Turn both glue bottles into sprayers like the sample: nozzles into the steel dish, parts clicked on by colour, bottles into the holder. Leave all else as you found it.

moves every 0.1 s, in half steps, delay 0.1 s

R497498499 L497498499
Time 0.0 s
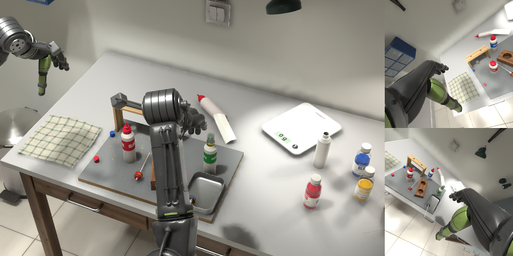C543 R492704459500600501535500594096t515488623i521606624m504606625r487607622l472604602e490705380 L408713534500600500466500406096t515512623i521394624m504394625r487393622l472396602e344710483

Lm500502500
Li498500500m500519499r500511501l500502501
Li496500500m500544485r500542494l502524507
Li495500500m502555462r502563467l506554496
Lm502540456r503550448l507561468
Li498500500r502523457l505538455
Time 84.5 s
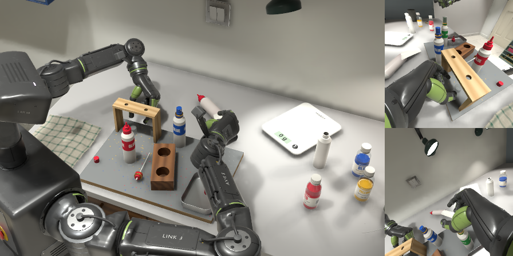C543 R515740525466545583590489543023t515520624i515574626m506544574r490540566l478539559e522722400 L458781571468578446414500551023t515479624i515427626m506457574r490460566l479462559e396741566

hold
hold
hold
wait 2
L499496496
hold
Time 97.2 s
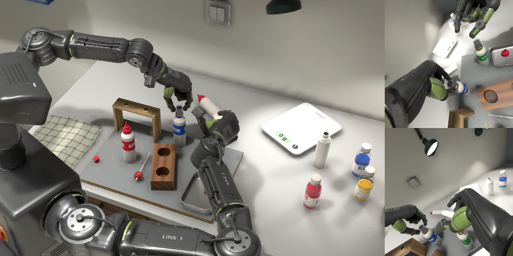C543 R515740525466544583590489543023t515520624i515574626m506544574r490540566l478539559e522723400 L491755552500600500401500486009t515470625i515435626m506457574r490460566l479461560e393710567

Lt502483494i502515495l501500497
Lm500500497r500500497l501499497
Li502515495m500500497r500500497l501500497
Lm500500497r500500497l500500498
Lm500500497r500500497l500500498
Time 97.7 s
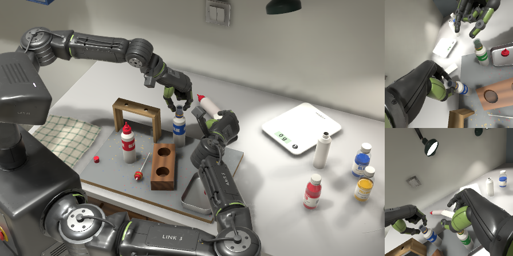C543 R515740525466544583590489543023t515520624i515574626m506544574r490540566l478539559e522723400 L491755552500600500401500486006t515468624i515436625m506456570r490460562l479460556e393711567

hold
L497496499m500500497r500499497l500499498
L497492499
L497488499m500500497l500499498
L498482501m500500497r499499499
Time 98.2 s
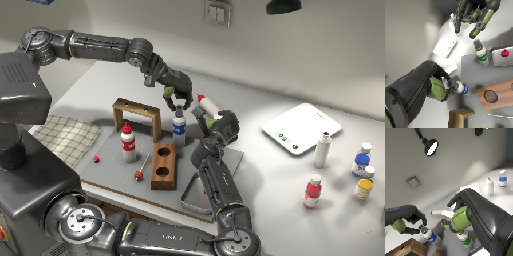C543 R515740525466544583590489543023t515520624i515574626m506544574r490540566l478539559e522723400 L491754552500600500401500486007t515468624i515436625m506456566r490459558l479460553e393710567

L498476501
L497478499
L497484499m500499499r500499499l500499499
hold
hold
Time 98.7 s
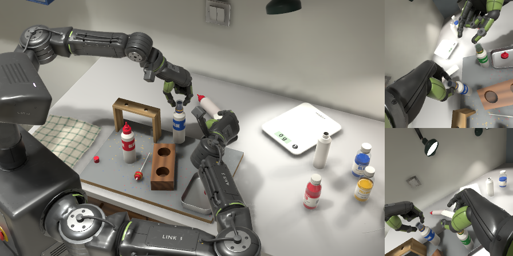C543 R515740525466544583590489543023t515520624i515574626m506544574r490540566l478539559e522723400 L491750552500600500401500486007t515468624i515436625m506456563r490458556l478459551e393709566

hold
hold
hold
Le497492499
hold
L496498501
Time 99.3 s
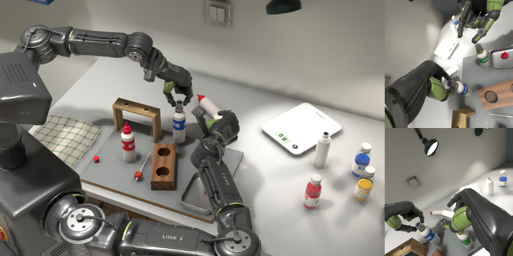C543 R515740525466544583590489543023t515520624i515574626m506544574r490540566l478539559e522722400 L491750552500600500401500486007t515468624i515436625m506455562r490458556l478458551e393708566

hold
hold
hold
hold
L497486497
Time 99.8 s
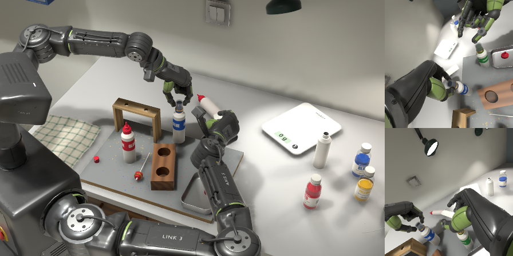C543 R515740525466544583590489543023t515520624i515574626m506544574r490540566l478539559e522722400 L491750552500600500401500486007t515468624i515436625m506455562r490458556l478458551e393707566

L493472492498498501500
L483460480
L471458467
L460468452499500498500
L454484441499500496500
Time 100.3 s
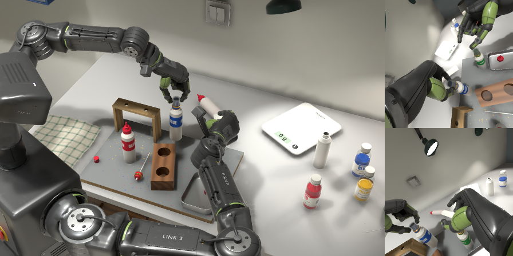C543 R516740525466544583590489543023t515520624i515574626m506544574r490540566l478539559e522722400 L488743548500600499401500485007t515468624i515436625m506455562r490458556l478458551e391704566

L459496444
L468506451499502498500e487488500
L481508466
L490504480502500499500
L495502491
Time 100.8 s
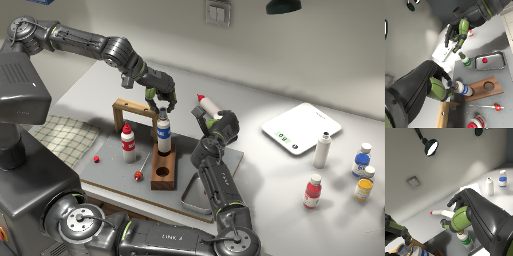C543 R515740525466544583590489543023t515520624i515574626m506544574r490540566l478539559e522722400 L480742534503600499401503486007t515468624i515436625m506455562r490458556l478458551e386701566

hold
hold
hold
hold
L497500499
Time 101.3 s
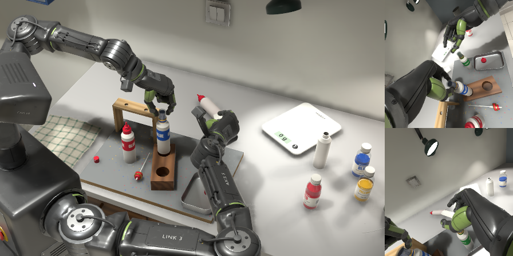C543 R515740525466544583590489543023t515520624i515574626m506544574r490540566l478539559e522722400 L480743533503600500401503486007t515468624i515436625m506455562r490458556l478458551e386700566

L497506499
L496510501
L496510501
L498510501
L498508501t503485495r500499500
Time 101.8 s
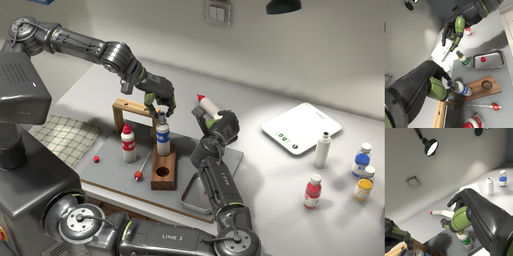C543 R515740525466544583590489543023t515520624i515574626m506544574r490540566l478539559e522722400 L479745533503600500401503486007t515468624i515436625m506455562r490458556l478458551e386701566

L497504499
hold
hold
hold
L498498501
